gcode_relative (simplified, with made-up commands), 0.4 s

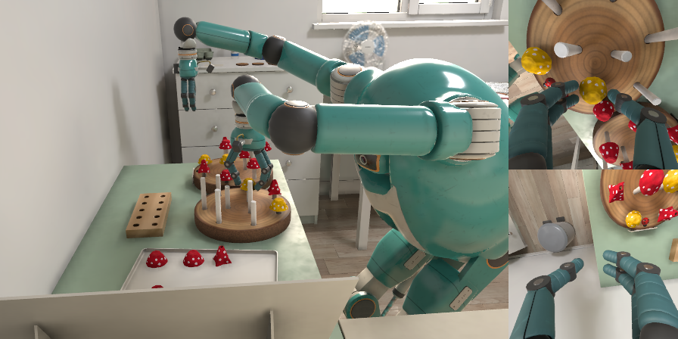R 506 -526 203, -1 0 -100, 29 96 0, 28, tips 0 -23 146, 12 22 146, -12 22 146. L 424 -118 88, 0 1 -100, 79 -61 -1, 42, tips 0 30 145, 12 -29 147, -12 -29 146. Base. Camera 677 874 528, -24 -90 -37, -96 27 -1

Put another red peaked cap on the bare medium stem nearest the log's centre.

T1 G91 G1 X0.0 Y0.0 Z0.0 A0.0 B0.0 C0.0 S27.9
T2 G91 G1 X3.7 Y23.6 Z42.8 A0.0 B0.0 C1.0 S42.5
